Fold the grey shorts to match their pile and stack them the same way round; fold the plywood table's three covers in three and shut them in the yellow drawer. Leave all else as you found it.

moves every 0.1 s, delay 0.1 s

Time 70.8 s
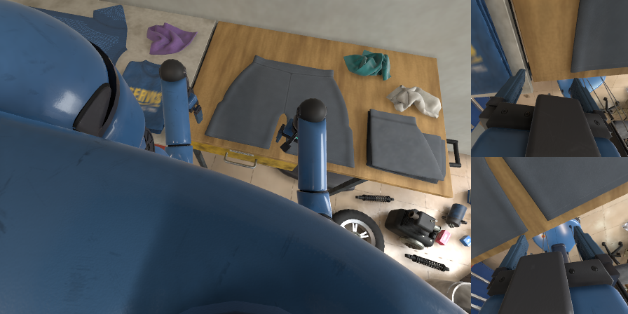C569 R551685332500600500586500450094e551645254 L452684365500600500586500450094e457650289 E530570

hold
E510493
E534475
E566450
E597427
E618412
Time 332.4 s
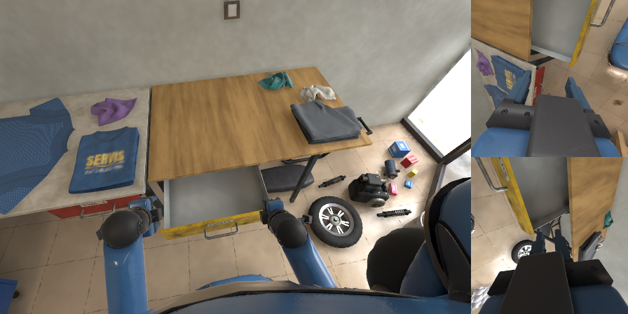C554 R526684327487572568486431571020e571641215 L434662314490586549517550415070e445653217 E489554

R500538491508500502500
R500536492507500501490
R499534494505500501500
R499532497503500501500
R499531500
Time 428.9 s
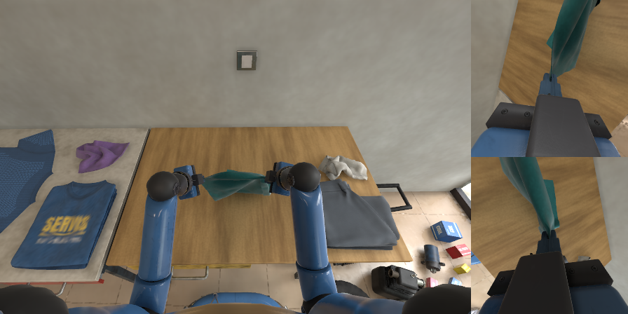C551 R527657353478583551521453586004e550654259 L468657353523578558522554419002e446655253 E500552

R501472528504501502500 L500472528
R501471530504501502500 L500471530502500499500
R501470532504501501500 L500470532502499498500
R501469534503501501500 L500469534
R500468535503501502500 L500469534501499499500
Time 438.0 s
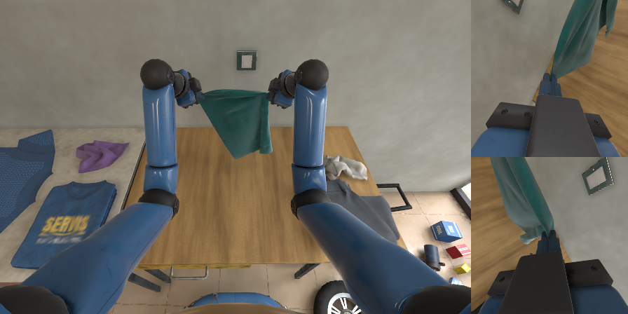C551 R528611404474572564528442576004e547627312 L468611405526572564528558424002e449626312 E500552

hold
hold
hold
hold
hold
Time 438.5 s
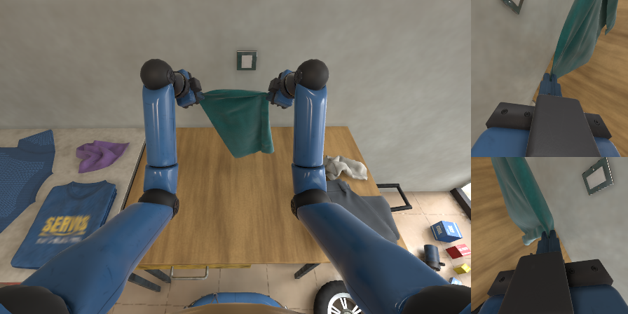C551 R528611405474572564528442576004e547627312 L468611405526572564528558424002e449626312 E500552

hold
R500501504 L500501504
R499503510 L501503510
R499505516 L501505516
R499507519 L502507519
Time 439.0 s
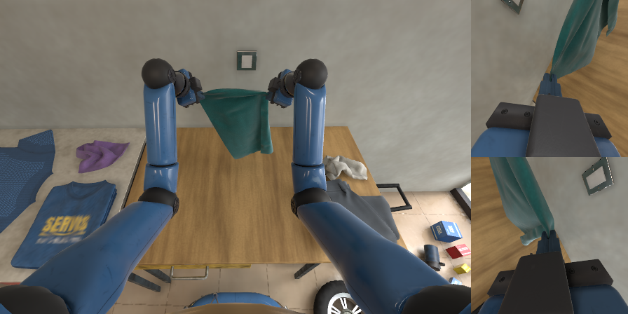C551 R527612408474572564528442576004e547625314 L468612408526572564528558424002e449625314 E500552

R499509517 L501509517
R499510512 L501510512
R500512503 L501512503500500500500
R500515494 L500515494
R500520487500500500500 L500520487
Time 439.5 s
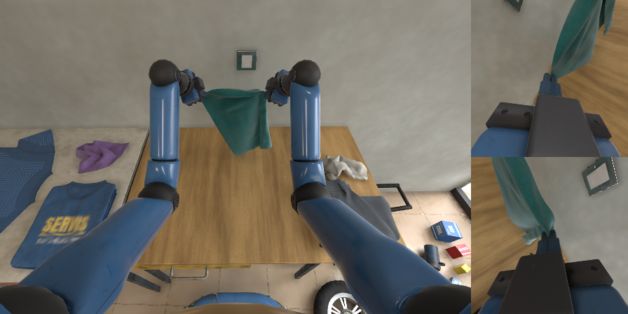C551 R527617414474572564528442576004e547624314 L469617414526572564528558423002e449624314 E500552

R500523484499500499500 L500523484500500501500
R500526481 L500526481
R500528479499500499500 L500529479499500501500
R500529478498499499500 L500529478
R499528478498499499500 L500528478499501501500
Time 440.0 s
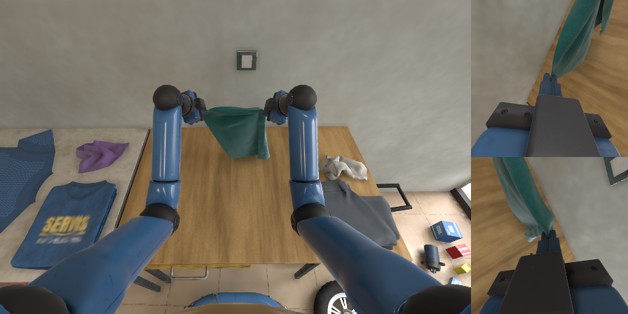C551 R527633404475574563527443578004e548637301 L469633404525573563527558423002e449637300 E500552

R499527477498499499500 L500527478499501501500
R500526477498499499500 L500526477498500501500
R500526476498499499500 L500526475498500501500
R500526475497499498500 L500527474498501501500
R500526473497499498500 L500527474498501502500
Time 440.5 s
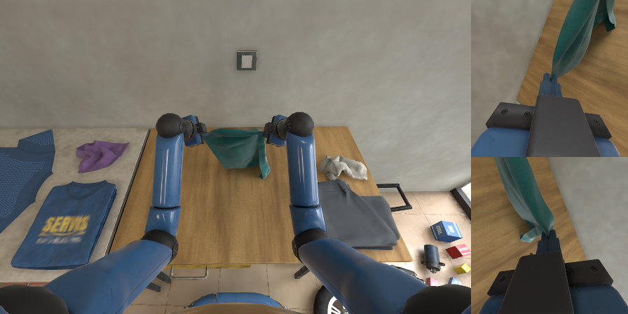C551 R527646392475576560525445580004e548644290 L469646392525575561525556421002e448644289 E500552

R499527472497499498500 L500526473498501502500
R500527472497499497500 L500526471498501502500
R500527471496499497500 L499527471498501502500
R500526471496499498500 L499526472498501502500
R500526472496499498500 L500526471498501502500
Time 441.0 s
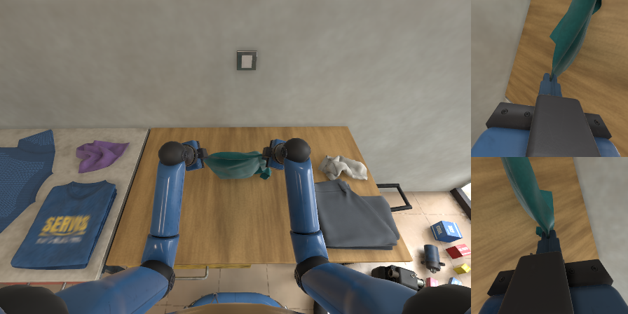C551 R527663375478582554521450584004e549652271 L469663375523578558522554418002e447652268 E500552

R500525472497499498500 L500526471498501502500
R500526471497499498500 L500526471498501502500
R500526470496498497500 L500526470498501502500
R500526469496498497500 L500525469498501502500
R499525469496499498500 L500525469498501503500
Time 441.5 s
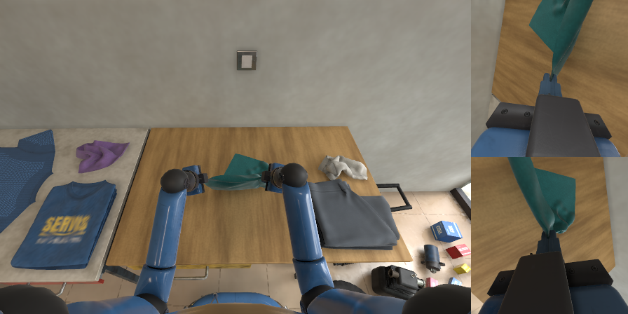C551 R527678359481586547516455588004e551655255 L469678359521581554518551416002e445655250 E500552

R500525470496499498500 L500525470498501503500
R500524470496499497500 L500525470497501502500
R499523471497499498500 L500523471497501502500
R500521473497499498500 L500521473
R500520474497498498500 L500520474499501501500
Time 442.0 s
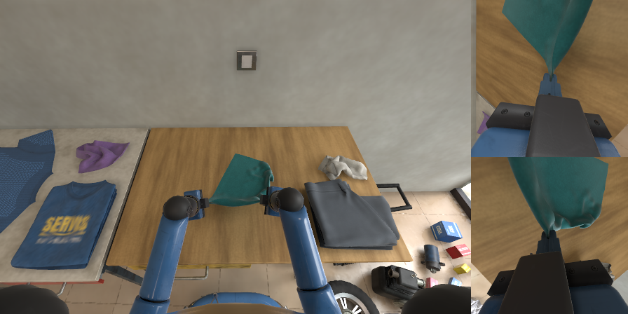C551 R527691342484590541513461591004e554655240 L469691342518584550514548414002e442654234 E500552

R500519474497498498500 L500519474498501501500
R500518475497499499500 L500519475498501502500
R500518475498500499500 L500519475
R500518475498499499500 L499518475499500501500
R500515477498499499500 L499515477498500501500
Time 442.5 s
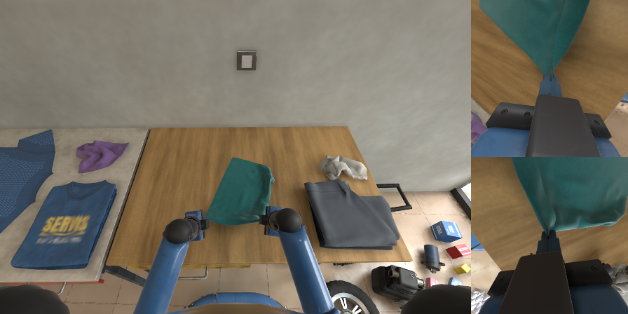C551 R527702328486592537510465593004e557653229 L469702328516586548512547412002e438652221 E500552

R500513480498499499500 L500513480
R500510486 L500510486499501501500
R500507491 L500507491
L500503495
hold
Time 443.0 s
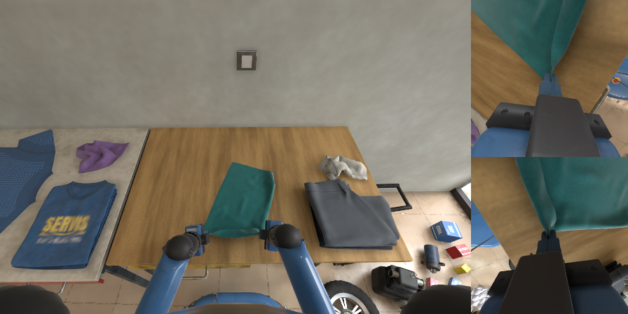C551 R527708320487593535509466594004e560652224 L468707320515587547511545412002e436650217 E500552

hold
R500500500500500499500
hold
hold
hold
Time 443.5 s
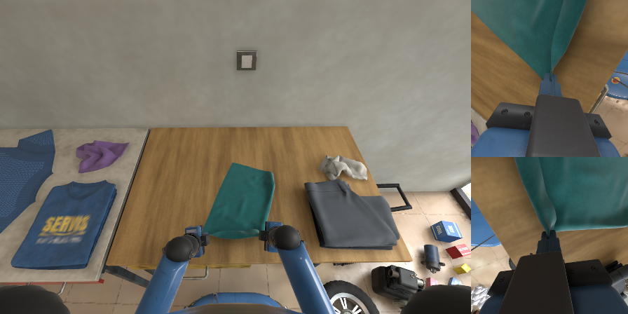C551 R527708320487593535508466594004e560652224 L468708319515587547511545412002e435650216 E500552

L500500500500500500514
L500500500500500500508
hold
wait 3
L500500499500500500510
hold
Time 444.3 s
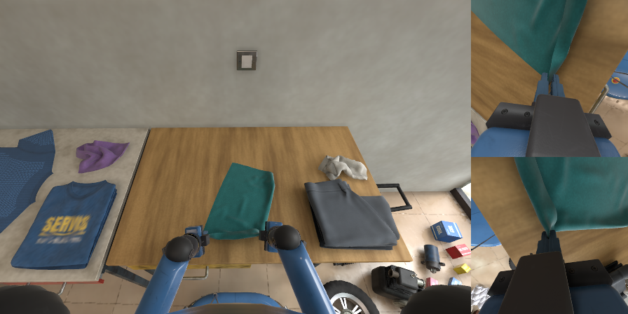C551 R527708320487593535508466594004e560652224 L468708319515587547511545412010e435650216 E500552

L500499499500500500512
L499496497
L497492494
L495486491
L493482489500500500503
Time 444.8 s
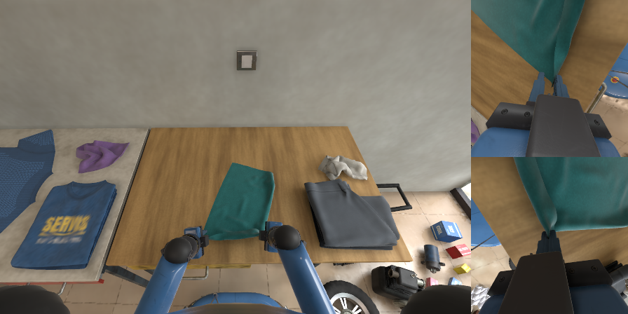C551 R527708320487593534508466594004e560652224 L468706318515587547511545412022e435649214 E500552

L494483490
L495487492
L500492498500501500500
L505496504499502500500
L512498509497503499500
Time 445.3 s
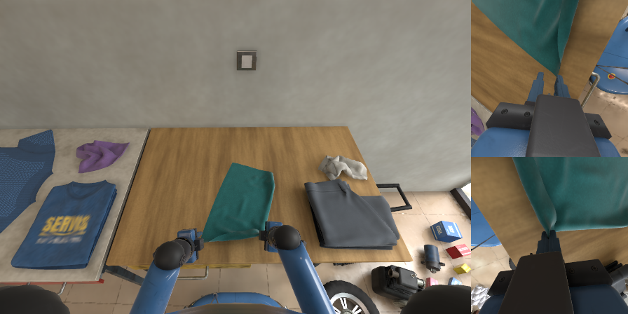C551 R527708320487593535508466594004e560652224 L466698314516587546510545411025e434648211 E500552

L518499514496504498500
L523499518495505498500
L527499520493506498500
L531499523493508498500
L533499525493509497500
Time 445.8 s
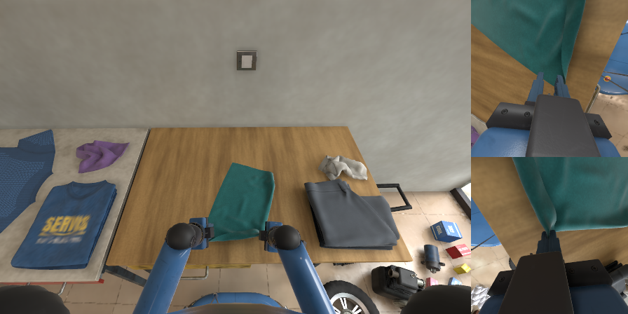C551 R527708320487593535508466594004e560652224 L478697323523591536503536407025e439654230 E500552

L535499527492509497500
L535499527491508497500
L535498527492508497500
L534498526492509497500
L532499524492508498500
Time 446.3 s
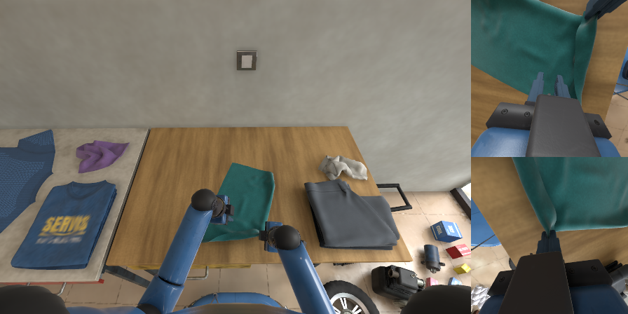C551 R527708320487593535508466594004e560652224 L497697338532593517488522403025e450654258 E500552

L530499522493507498500
L526499519495506498500
L521499516496505498500
L515499512497504498500
L510498508498503499500
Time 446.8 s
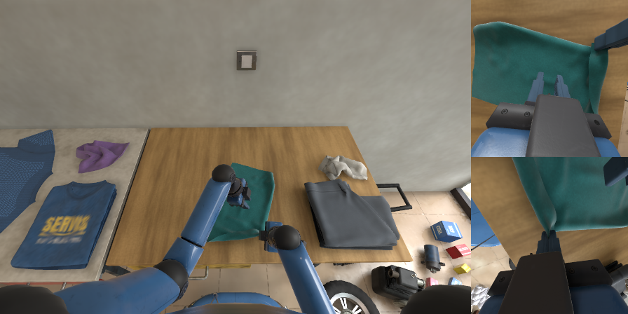C551 R527708320487593535508466594004e560652223 L511697348536593503478512403025e457650274 E500552

L505499504
hold
hold
R499499500500500500514
R500499500500500500506
hold
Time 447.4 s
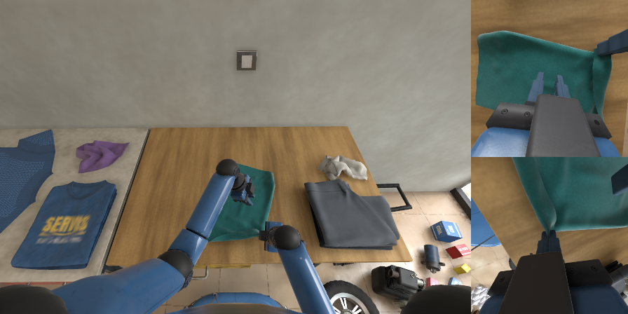C551 R527708320487593535508466594004e560652224 L514697351537593500475510404025e459648278 E500552

R500500499
R500500499500500500510
hold
R500500499500500500520
R501500499
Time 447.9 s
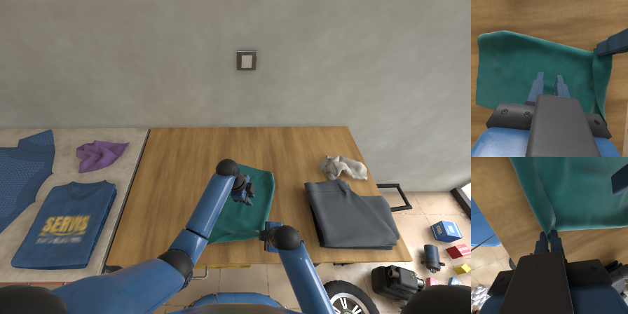C551 R527708319487593535508466594010e560652223 L514697351537593500475510404025e459648278 E500552

R501499499500500500523
R502497499497500499500
R504494498494499498525
R506488498491498496500
R507484497487498494525
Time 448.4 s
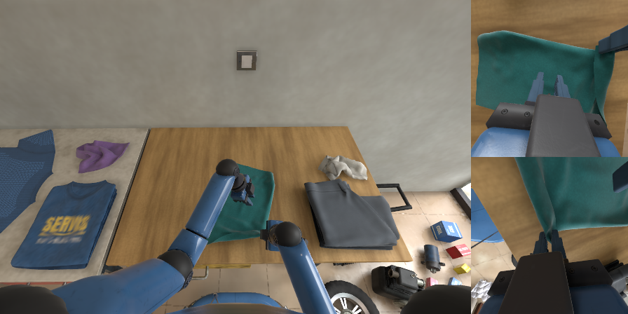C551 R529705319490596527506474596027e558653227 L514697351537593500475510404025e459648278 E500552

R508483498484498494500
R508483498484497494500
R507485498487497495500
R505489498491499496500
R502494498495500497500
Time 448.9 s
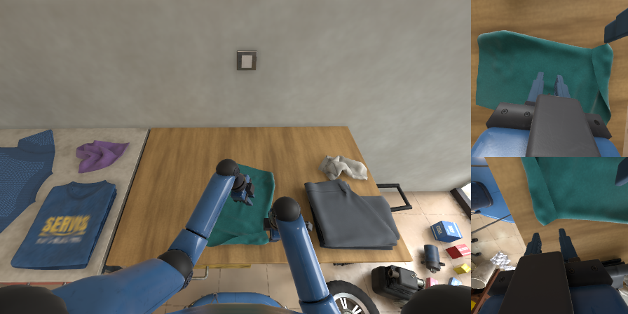C551 R533697317499600502501498600038e554655240 L514697350537593500475510404025e459648278 E500552

R500498499498500499503
hold
hold
hold
hold
R498501501 L504502503
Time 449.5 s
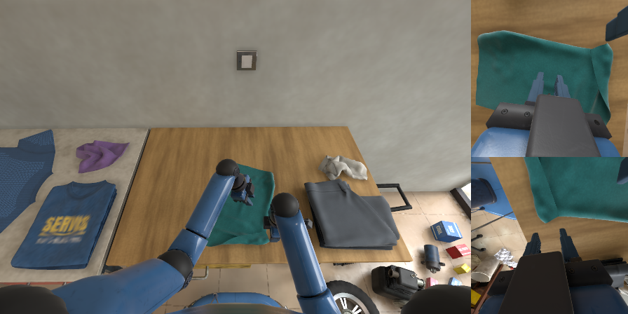C551 R533696317500600500501500600041e554655242 L514697351537593500475510404025e459648278 E500552

R496504502 L509504507
R493507505 L514507513
R490509507 L518510517
R489510508 L521511519
R490511507 L520512518
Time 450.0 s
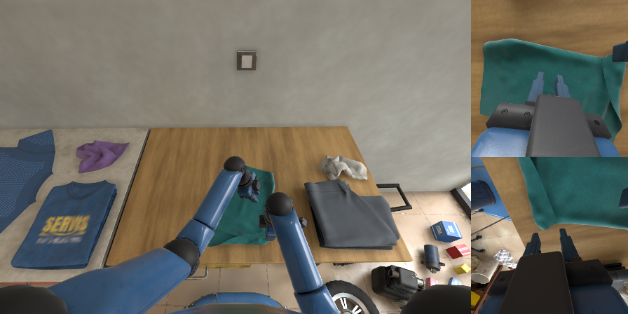C551 R528700320500600500501500600041e553655245 L522702358537593500475510404025e465643287 E500552

R491511506 L516511514
R494510504 L512509510
R497509502 L507508506
R499510500 L503508503
R499510500 L502508502
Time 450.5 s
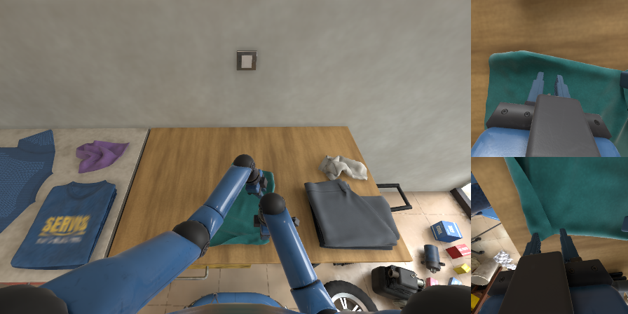C551 R526706322500600500501500600041e552655247 L528707363537593500475510404025e469638293 E500552

R499510500 L502508502
R500509501 L501507502
R500508500 L501506502
R500506500 L501504500
R500504500 L501502500
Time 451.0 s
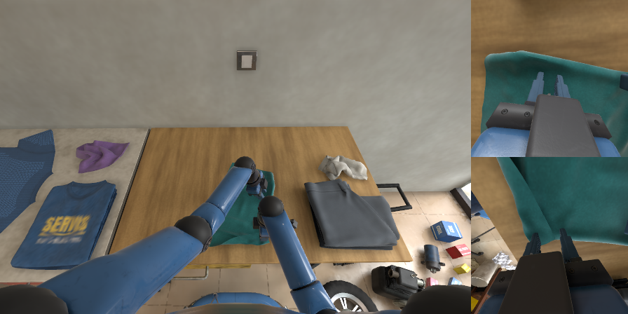C551 R525711322500600500501500600041e552655247 L529711364537593500475510404025e471635296 E500552

L500501500
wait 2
R500500500500500500490 L500502500
R500500500500500500490
R500500498500500500490
R500500497
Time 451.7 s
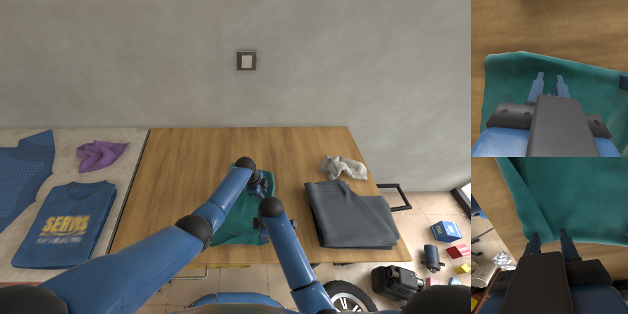C551 R526712322500600500501500600036e552655247 L529711364537593500475510404025e471635297 E500552

R500500497500500500490
R500500497500500500490
R500500497500500500490
R500500497500500500490
R500499497500500500490
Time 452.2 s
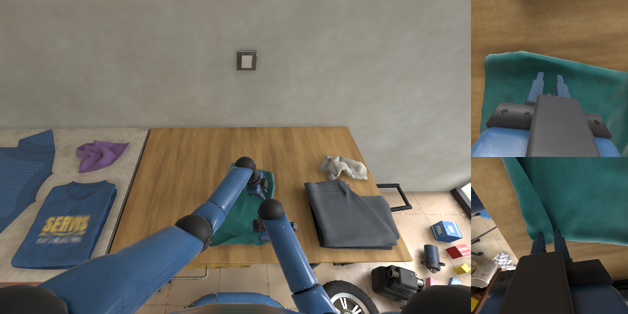C551 R526712320500600500501500600012e553655245 L529711364537593500475510404025e471635297 E500552

R500499497500500500494
R500500497499500500495
R500501496
R500501498500500500500
R500500499
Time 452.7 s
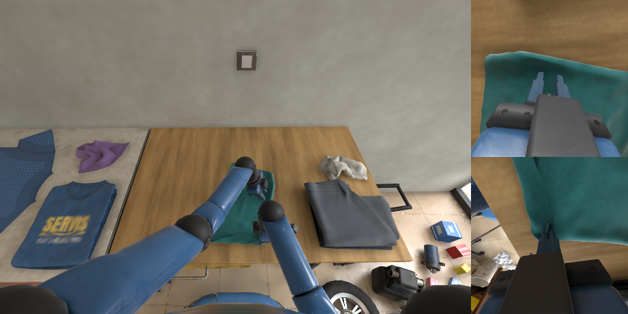C551 R525712319500600500501500600003e553655244 L529711364537593500475510404025e471635297 E500552

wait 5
R500501501
hold
hold
hold
R500499500
R500496499
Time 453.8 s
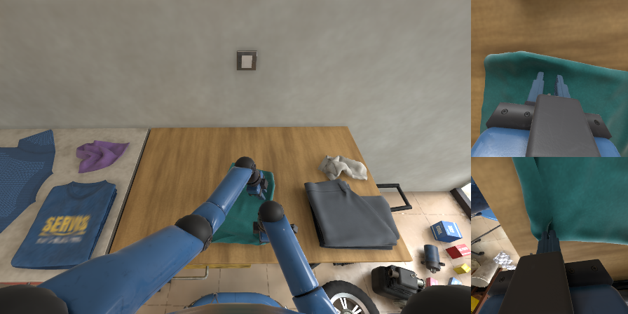C551 R525712319500600500501500600003e553655244 L529711364537593500475510404025e471635297 E500552

R500493498
R500491497
R501492496
R501493496
R500495495501500500500
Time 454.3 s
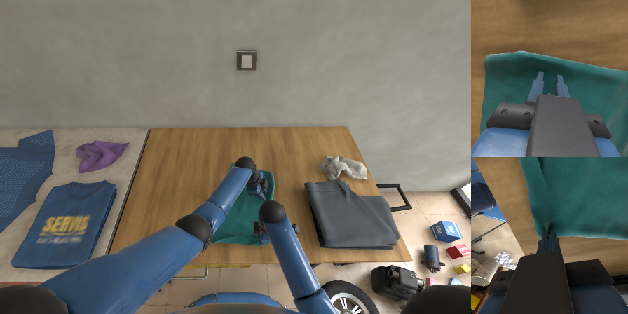C551 R526707317500600500501500600003e554655242 L529711364537593500475510404025e471635297 E500552

R500497494
R500498492503500500500
R499498490504500500500
R500498488505500500500 L500502500500500500500
R500498489505500500500
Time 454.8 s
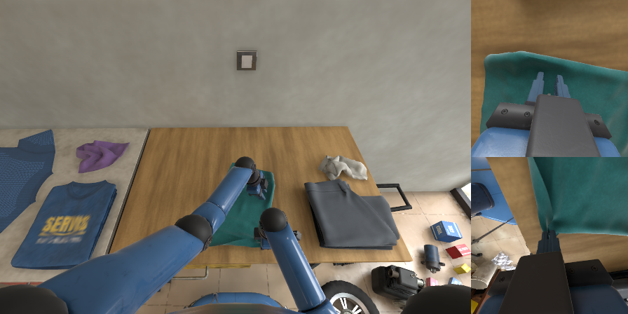C551 R526706312500600507501493600003e557654235 L529711364537593500475510404025e471635297 E500552

R499499489505500500500
R499499491504500500500
R500499494503500500500
R500500496502500500500
hold
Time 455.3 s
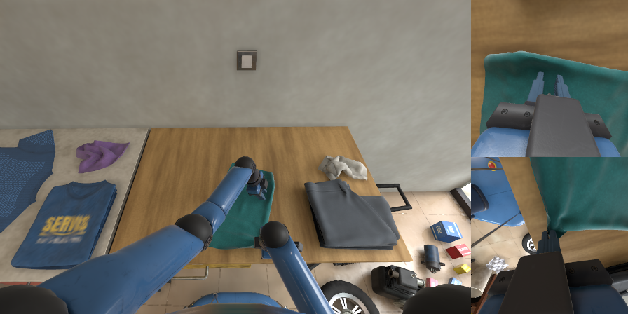C551 R525705307500599514501486599003e562653228 L529711364537593500475510404025e471635297 E500552

hold
hold
hold
R500499499
R500499497501500500500
R501500495502500500500
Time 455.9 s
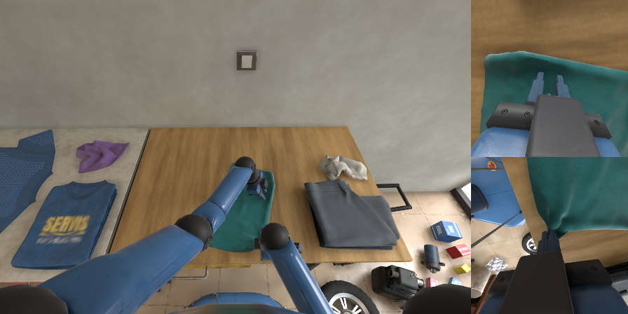C551 R525705307500599514500486599003e562653228 L529711364537593500475510404025e471635297 E500552

R501500494
R500500492502500500500
R500500492
R501500492502500500500
R500500491502500500500
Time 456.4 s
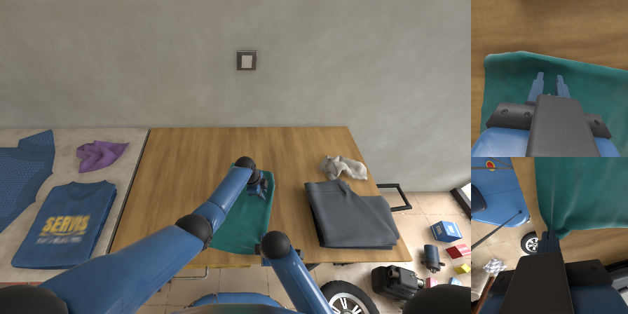C551 R525705303500599517500483599003e565652224 L529711364537593500475510404025e471635297 E500552

R500500492502500500500
R501500493502500500500
R500500495
R500501497
hold
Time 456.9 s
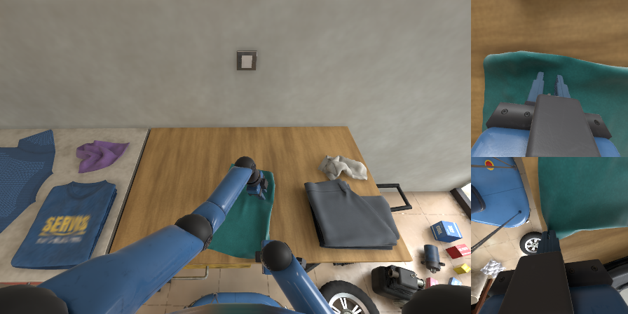C551 R526705299500598521500479598003e570650220 L529711364537593500475510404025e471635297 E500552

R500500500
hold
hold
L499497499500500500503
R500500500 L497492498
L496485498
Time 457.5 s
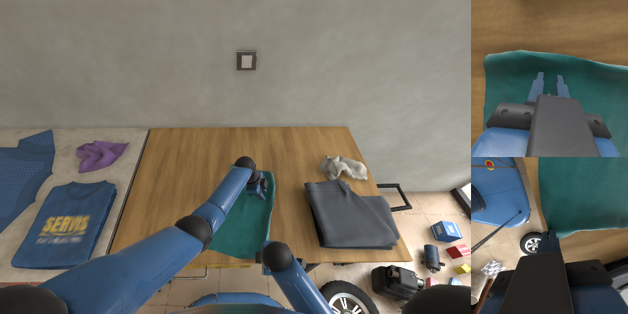C551 R526705298500598520500480598003e570650220 L529710364537593499475509404025e471635296 E500552

L494481496500500500505
L493482495
L492488494
L489493492
L485498489500500501505
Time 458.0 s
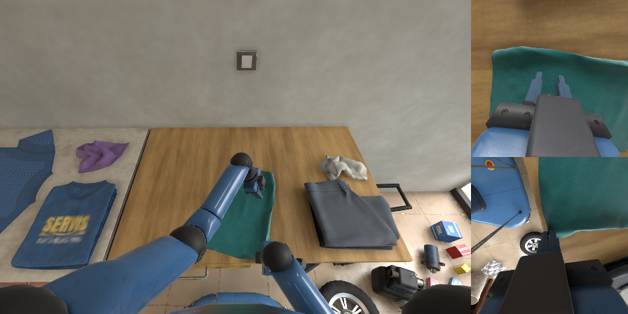C551 R525705298500598521500479598003e570650220 L524702361537593500475510404030e466641290 E500552

L480500484500500503500
L475500480500500504500
L469500476500500505500
L465501473500500507504
L463501471500500508500
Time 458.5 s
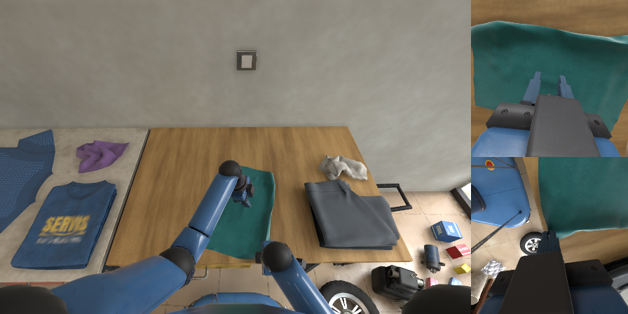C551 R526705298500598520500480598003e570650220 L509702349529596500475508404039e459649276 E500552

L462501469499500508500
L461501468499500508500
L460500468500500508504
L460500468500501508500
L462501469500501508503
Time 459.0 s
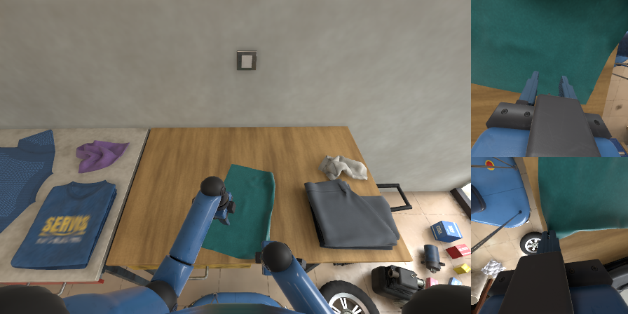C551 R526705298500598520500480598003e570650220 L487702331514599500474504404043e449654257 E500552

L465501471499500508500
L468500474499500508500
L473500479500500506500
L478501482500500505504
L484501487500500504500
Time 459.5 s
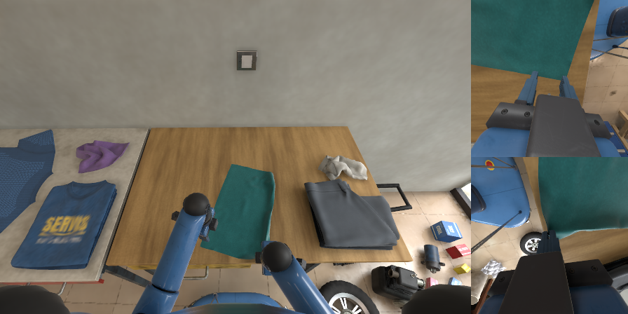C551 R526705298500598520500480598003e570650220 L471702319503600500474501404050e444655245 E500552

L490500492
L495500497500500501500
hold
hold
hold
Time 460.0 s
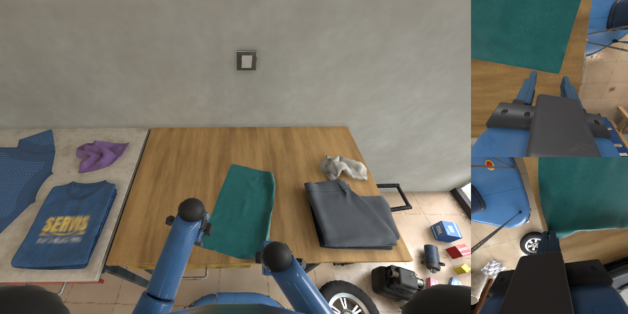C551 R526705298500598520500480598003e570650220 L467702316500600500474500404050e443655240 E500552

hold
hold
L501503498500500500497
L502507497500500500496
L503512496
L503514496
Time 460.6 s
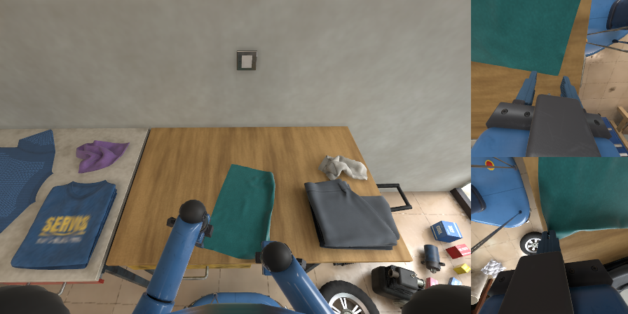C551 R526705298500598521500479598003e570650220 L468704315500600500474500404047e443655240 E500552

L503514496
L502512497
L501510498
L500508499
L500506500500500500497
